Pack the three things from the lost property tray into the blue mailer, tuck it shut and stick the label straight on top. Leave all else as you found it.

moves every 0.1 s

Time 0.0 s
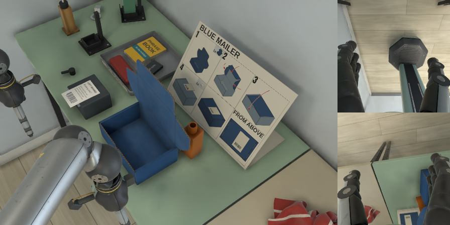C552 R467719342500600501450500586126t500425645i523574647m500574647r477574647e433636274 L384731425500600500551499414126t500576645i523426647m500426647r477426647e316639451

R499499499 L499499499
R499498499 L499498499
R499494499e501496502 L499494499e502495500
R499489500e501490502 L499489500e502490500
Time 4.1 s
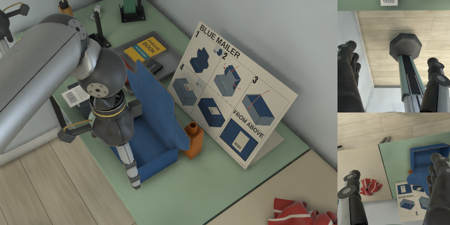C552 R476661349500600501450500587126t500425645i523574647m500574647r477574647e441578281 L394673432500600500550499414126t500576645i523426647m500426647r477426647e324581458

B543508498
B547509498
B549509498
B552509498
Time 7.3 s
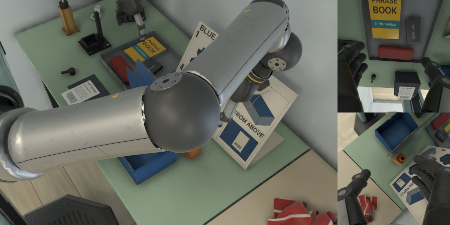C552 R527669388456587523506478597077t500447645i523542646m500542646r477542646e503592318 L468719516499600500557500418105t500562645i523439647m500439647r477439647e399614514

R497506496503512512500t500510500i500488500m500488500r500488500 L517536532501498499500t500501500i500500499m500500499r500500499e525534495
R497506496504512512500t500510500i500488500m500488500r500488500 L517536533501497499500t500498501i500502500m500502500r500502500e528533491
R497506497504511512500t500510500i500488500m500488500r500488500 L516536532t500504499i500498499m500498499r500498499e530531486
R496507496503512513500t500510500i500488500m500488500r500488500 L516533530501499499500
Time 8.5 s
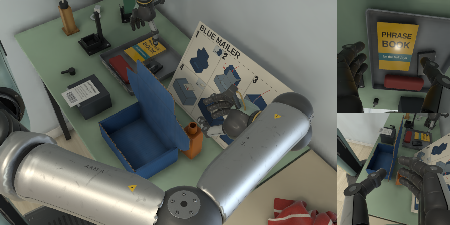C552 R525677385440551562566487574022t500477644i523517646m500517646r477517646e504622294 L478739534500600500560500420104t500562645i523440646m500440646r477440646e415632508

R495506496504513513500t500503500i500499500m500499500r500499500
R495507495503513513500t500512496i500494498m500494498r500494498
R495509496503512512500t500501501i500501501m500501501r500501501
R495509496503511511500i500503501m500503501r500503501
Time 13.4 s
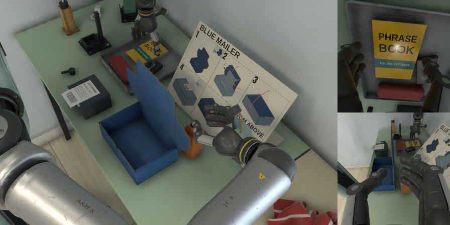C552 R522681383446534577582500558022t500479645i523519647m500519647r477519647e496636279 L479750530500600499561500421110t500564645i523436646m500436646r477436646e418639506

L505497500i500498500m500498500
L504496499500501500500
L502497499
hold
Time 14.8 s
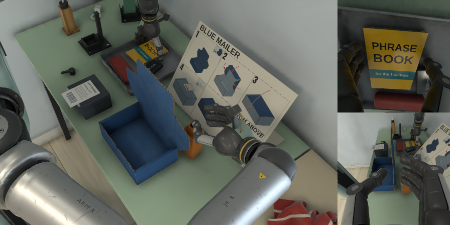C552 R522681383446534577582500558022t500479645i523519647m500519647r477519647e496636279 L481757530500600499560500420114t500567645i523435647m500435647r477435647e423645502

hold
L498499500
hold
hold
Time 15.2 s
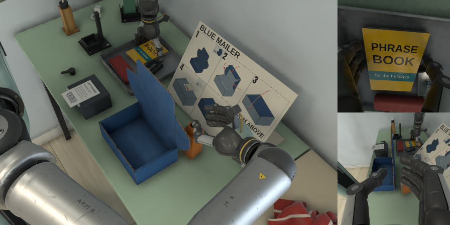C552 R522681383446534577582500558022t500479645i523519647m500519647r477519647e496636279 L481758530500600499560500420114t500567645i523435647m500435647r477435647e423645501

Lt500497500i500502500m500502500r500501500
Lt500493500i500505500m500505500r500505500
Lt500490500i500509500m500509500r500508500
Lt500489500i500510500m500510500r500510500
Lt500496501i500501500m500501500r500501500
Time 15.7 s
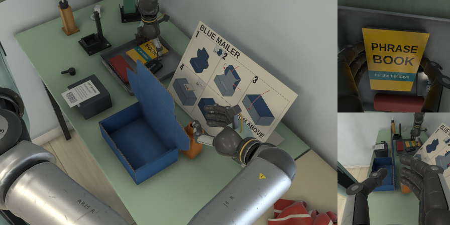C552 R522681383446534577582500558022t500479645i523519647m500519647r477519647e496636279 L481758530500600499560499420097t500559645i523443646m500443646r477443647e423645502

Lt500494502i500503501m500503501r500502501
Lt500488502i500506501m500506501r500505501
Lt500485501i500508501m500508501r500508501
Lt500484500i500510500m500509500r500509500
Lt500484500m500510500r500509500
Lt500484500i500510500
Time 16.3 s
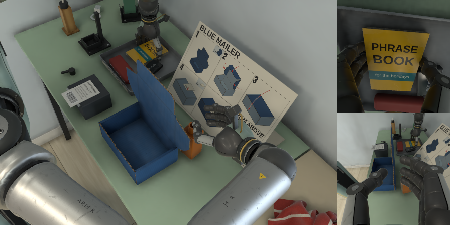C552 R522681383446534577582500558022t500479645i523519647m500519647r477519647e496636279 L481758530500600499560499420095t500557645i523445646m500445646r477444647e423645502

hold
Li500509501m500509501
L499498499
L499488499
L497476499
L488470496500497500500
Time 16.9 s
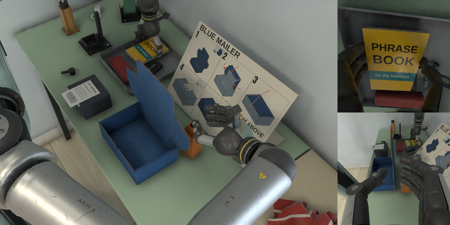C552 R523681383446534577582500558022t500479645i523519647m500519647r477519647e496636279 L481753530500600499560500420095t500557645i523444647m500444647r477444647e421641503

L477471492500494500500
L465474486500491500500
L457477480499489500500
L456481473499486500500
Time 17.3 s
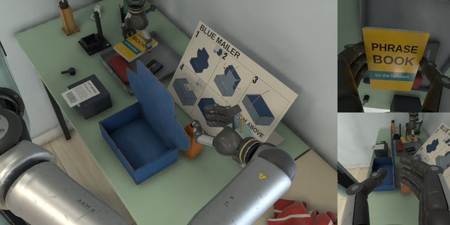C552 R522681383446534577582500558022t500479645i523519647m500519647r477519647e496636279 L468742524500600500570500428095t500557645i523444647m500444647r477444647e404632514

L459484466499483500500
L464486460499482501500
L468488457499482501500
L473490454499482500500e484499503
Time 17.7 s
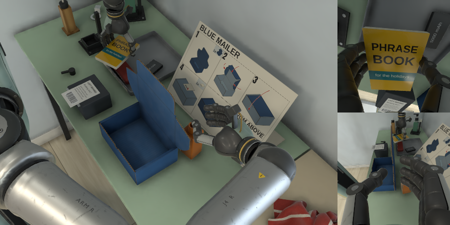C552 R522681383446534577582500558022t500479645i523519647m500519647r477519647e496636280 L453736509500600500586500449095t500557645i523444647m500444647r477444647e387630519

L476492449499482500500e493497501
L481493447500482501500e505500499
L484495446500482501500e513503497
L489496446499483500500e520502495
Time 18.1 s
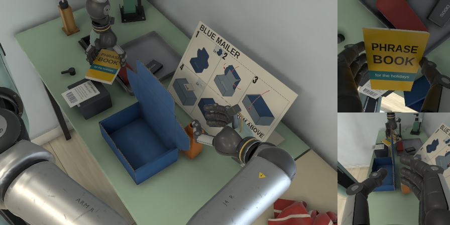C552 R522681383446534577582500558022t500479645i523519647m500519647r477519647e496636280 L445733486500600500596500473095t500557645i523444647m500444647r477444647e387629519

L491497445499483500500
L495497444499483500500
L498499445500483500500
L504498447500483500500
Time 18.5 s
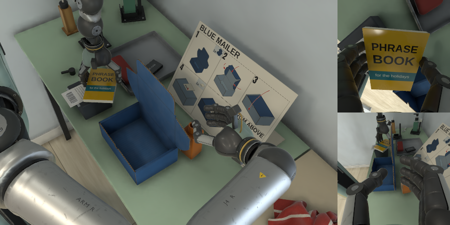C552 R522681383446534577582500558022t500479645i523519647m500519647r477519647e497636280 L443732462501600500600499498095t500557645i523444647m500444647r477444647e401631515

Re502500501 L507499445499482500500e554497472
L510499447500482500500e556492465
L513498448500482500500e552496462
L517497450500482500500e547493460
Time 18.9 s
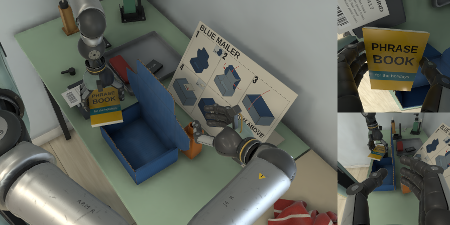C552 R522681383446534577582500558022t500479645i523519647m500519647r477519647e496636279 L448732438500600500597499525095t500557645i523444647m500444647r477444647e425630501

L522496452499482500500e543489455
L527496455500483500500e537496456
L531495459500484499500e529502461
L536493462499486499500e524500462
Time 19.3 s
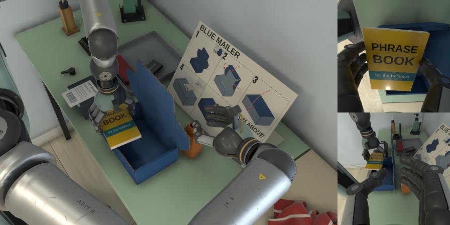C552 R522681383446534577582500558022t500479645i523519647m500519647r477519647e496636280 L460731418500600500587500549095t500557645i523444647m500444647r477444647e441628482

L538492467499489499500e520498464
L524494481500494499500e511501479
Le503503494
hold
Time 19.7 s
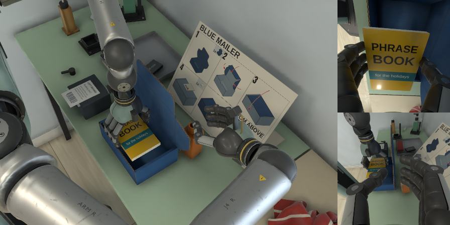C552 R523681383446534577582500558022t500479645i523519647m500519647r477519647e496637279 L470729409500600500582500558095t500557645i523444647m500444647r477444647e447628473

R497498501500500500500
hold
hold
L500499500
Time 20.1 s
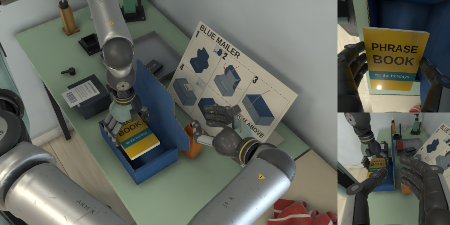C552 R522681383446534577582500558022t500479645i523519647m500519647r477519647e496636279 L470729409500600500582500558095t500557645i523444647m500444647r477444647e447628473

hold
hold
hold
L499506511
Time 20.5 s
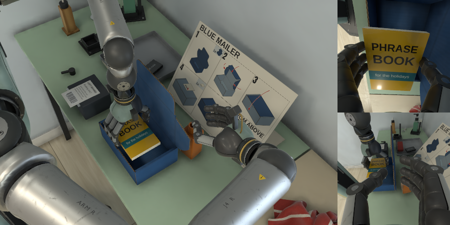C552 R522681383446534577582500558022t500479645i523519647m500519647r477519647e496636279 L470729409500600500582500558095t500557645i523444647m500444647r477444647e447628473

L499513520
L499518523
L499520520
L498525512
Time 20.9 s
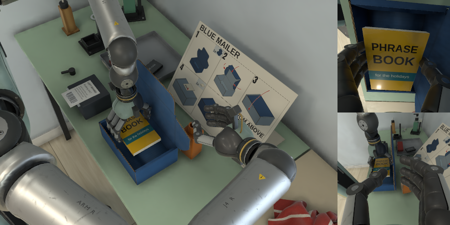C552 R522681383446534577582500558022t500479645i523519647m500519647r477519647e496636279 L471736418500600500582500558095t500557645i523444647m500444647r477444647e444632479

L498529504500500500500
R499499500 L499532500e503519493
L499532500
L499526500
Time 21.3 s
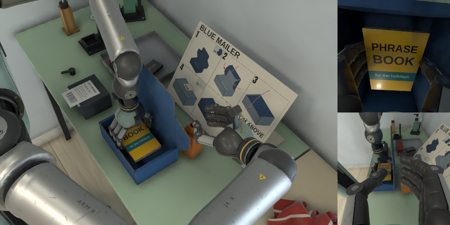C552 R523681383446534577582500557022t500479645i523519647m500519647r477519647e496636280 L471750419500600500582500558095t500557645i523444647m500444647r477444647e444641477

L498519501
L498514501
L499510500t500488501i500507501m500507501r500506501
L499505500t500496500i500502500m500502500r500502500
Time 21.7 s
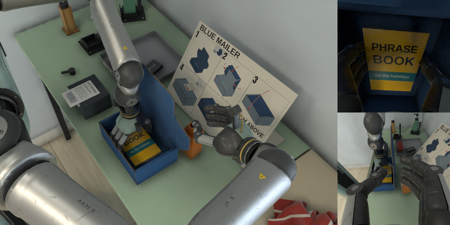C552 R522681383446534577582500558022t500479645i523519647m500519647r477519647e496636280 L471757419500600500582500558095t500557645i523444647m500444647r477444647e444646476

Lt500501500i500499500m500499500r500500501
Lr500499500
Lt500501500i500499500m500499500
Li500499500m500499500r500498500
Lt500503500i500497500m500497500r500496500
Lt500504500i500495500m500495500r500494500
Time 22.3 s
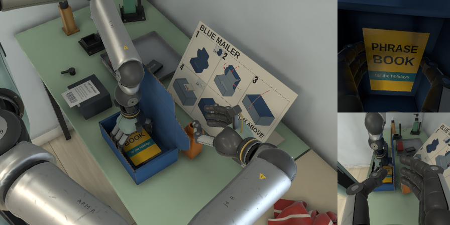C552 R522681383446534577582500558022t500479645i523519647m500519647r477519647e496636280 L471757419500600499582501558099t500560645i523442647m500442646r477443646e444646476

Lt500504500i500495500m500495500
Lt500503500i500498500m500495500r500494500
L497501500501500500500t500502500m500499500
Lt500502500m500501500r500495500
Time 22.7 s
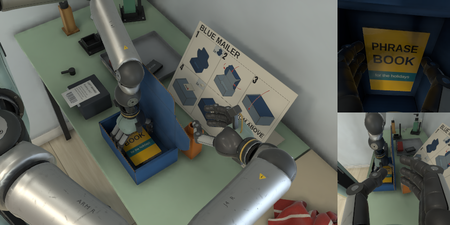C552 R522681383446534577582500558022t500479645i523519647m500519647r477519647e496636280 L471757419500600499582501558108t500563645i523438647m500437647r477439647e444646476

L498501501
hold
Lt500501500
hold
Lr500499500
L498499501t500499499i500502500m500502500
L498486501t500495499i500505500m500505500r500504500
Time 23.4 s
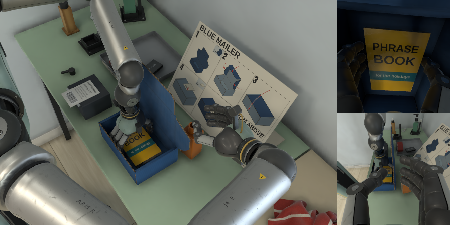C552 R523681383446534577582500558022t500479645i523519647m500519647r477519647e496636280 L470757419500600500582501558105t500562645i523439647m500439647r477437647e444646476

L499470501t500492499i500508500m500508500r500508500
L499460500t500490500i500510500m500511500r500511500
L496459501t500492500i500511500m500512500r500511500
L489463508500504500500t500493500i500512500m500512500r500511500e495473512
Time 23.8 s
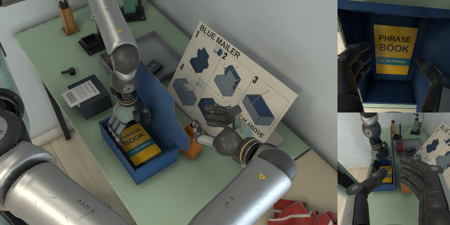C552 R522681383446534577582500558022t500479645i523519647m500519647r477519647e496636280 L470740419500600500582500557084t500553645i523451647m500452647r477449647e444636479

Re502502503 L480469516500508500500t500495500i500505500m500505500r500511500
R498499501 L471478524500512501500t500494500i500505500m500505500r500505500
L466484529500515501500t500493500i500504500m500503500r500505500
L466488532500517501500t500501500i500502500m500502500r500501500
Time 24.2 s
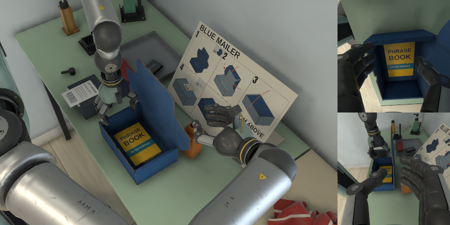C552 R522681383446534577582500558022t500479645i523519647m500519647r477519647e496636280 L458731430500600500592500540072t500547645i523457647m500457647r477456647e436627490

L468492532500517501500t500494500i500506500m500506500r500506500
L470495533500517501500t500500499i500501500m500501500r500502500e470490528
L472496534500518500500t500496500e465490530
L475498535499518500500t500497500i500501500m500501500r500501500e462494528
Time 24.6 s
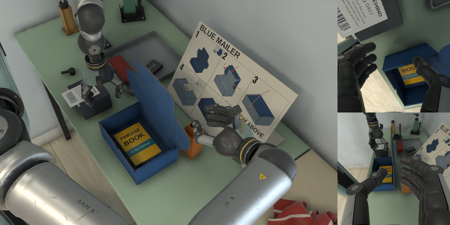C552 R523681383446534577582500557022t500479645i523519647m500519647r477519647e496636280 L446729445500600500599500514068t500546645i523459647m500459647r477459647e422623503

L479500537500518501500i500499500m500499500r500499500
L484502539500518501500
L489503539500518500500
L495505540500517500500
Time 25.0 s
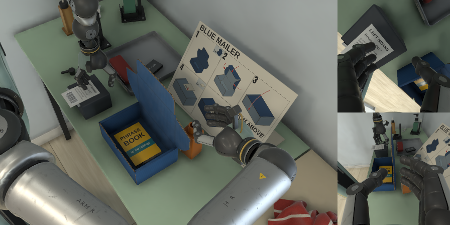C552 R522681383446534577582500557022t500479645i523519647m500519647r477519647e496636280 L440731462500600500599500487067t500544645i523459647m500459647r477459647e404622513

L502506540500518500500
L511506540500518500500
L518507540500517500500e487510505
L526508538500517500500e499510501
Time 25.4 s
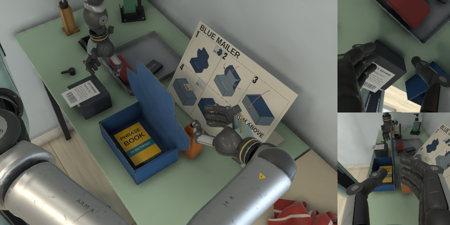C552 R522681383446534577582500557022t500479645i523519647m500519647r477519647e496636280 L446734480499600499593500462067t500543645i523459647m500459647r477459647e394625517

L532508536500516500500e511504497
L537507533501514499500e520501493
L539507531501512499500e526502490
L543506528501509500500
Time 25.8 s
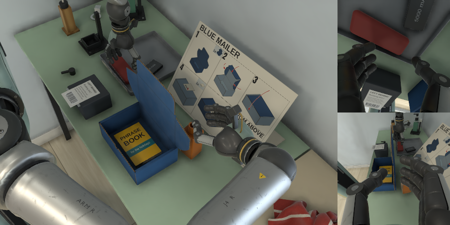C552 R522681383446534577582500558022t500479645i523519647m500519647r477519647e496636280 L462737494499600500583500444067t500543645i523459647m500459647r477459647e401626515

L546506526500507500500
L546507524500506499500
L542505522501505499500
L526502513501503499500
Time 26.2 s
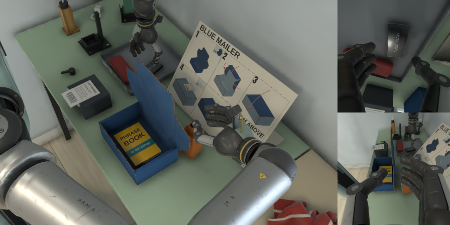C552 R523681383446534577582500557022t500479645i523519647m500519647r477519647e496636280 L481740504499600500578500438067t500543645i523459647m500459647r477459647e416629508

hold
hold
hold
hold
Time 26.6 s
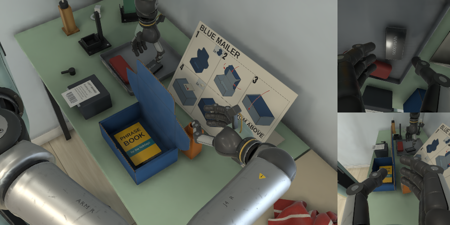C552 R522681383446534577582500558022t500479645i523519647m500519647r477519647e496636279 L482740504500600500578500437067t500543645i523459647m500459647r477459647e417629507

L499500501
L500504501
L500510500
L499514499500501500500
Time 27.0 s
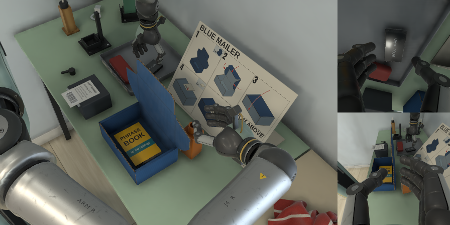C552 R522681383446534577582500558022t500479645i523519647m500519647r477519647e496636280 L482743504500600500578500437067t500543645i523459647m500459647r477459647e418631506

L500515500
L500515500
L500515500
L499514500
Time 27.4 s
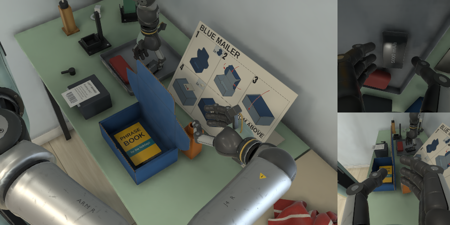C552 R522681383446534577582500558022t500479645i523519647m500519647r477519647e496636280 L482750504499600500578500437067t500543645i523459647m500459647r477459647e420635505

L499513500
L499513500
L498513500
L499511500
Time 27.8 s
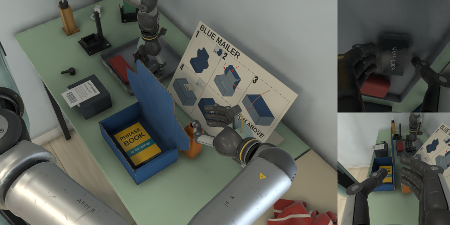C552 R522681383446534577582500558022t500479645i523519647m500519647r477519647e496636280 L482756504500600500578500437067t500543645i523459647m500459647r477459647e421639504

L499508500
L499504500
L498502501
hold
Lt500498500i500502500m500502500r500502500
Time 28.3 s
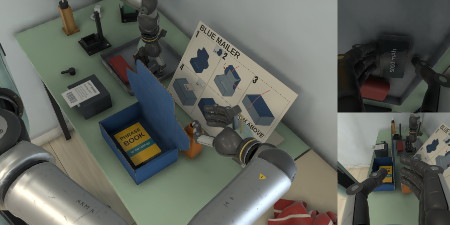C552 R522681383446534577582500557022t500479645i523519647m500519647r477519647e496636280 L483758504500600500578500437066t500543645i523459647m500459646r477458647e422640503

Lt500495500i500505500m500505500r500505500
Lt500491500i500509500m500509500r500509500
Lt500488500i500511500m500511500r500512500
Lt500488500i500506500m500506500r500511500
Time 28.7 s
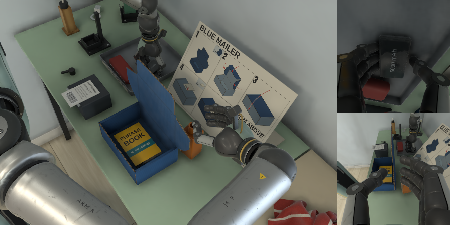C552 R522681383446534577582500558022t500479645i523519647m500519647r477519647e496636280 L483757504500600500578500437052t500537645i523467647m500467647r477466647e422640503

Lt500493499r500503500
Lt500488497i500506499m500506499r500505499
Lt500483495i500509498m500509498r500507498
Lt500484496
L498502500t500484497i500510499m500510499r500509499
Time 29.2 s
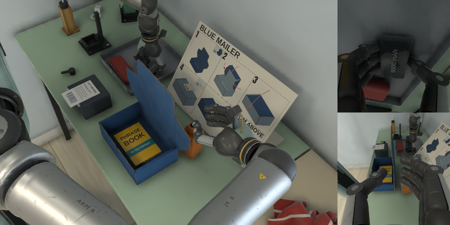C552 R522681383446534577582500558022t500479645i523519647m500519647r477519647e496636280 L483758504500600500578500437047t500533644i523469646m500469646r477469646e422640503

hold
hold
L498490500
L497478499
L493469496500499499500
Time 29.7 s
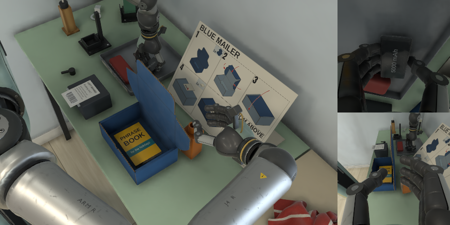C552 R523681383446534577582500558022t500479645i523519647m500519647r477519647e496636280 L482754504500600500578500437047t500534645i523469647m500469647r477469647e421637504

L486467489500497500500
L477467482500494500500e482477512
L469467476500491500500
L466467473500489500500
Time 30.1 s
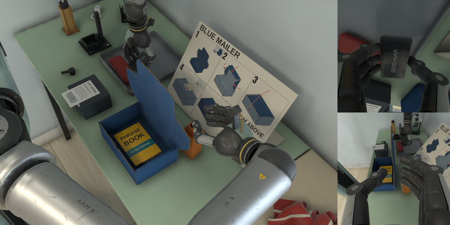C552 R522681383446534577582500558022t500479645i523519647m500519647r477519647e496636279 L472738495501600501584500445047t500534645i523469647m500469647r477469647e411628510

L466466473499488501500
L467467473499486501500
L468468473499484500500
L470470473499483500500
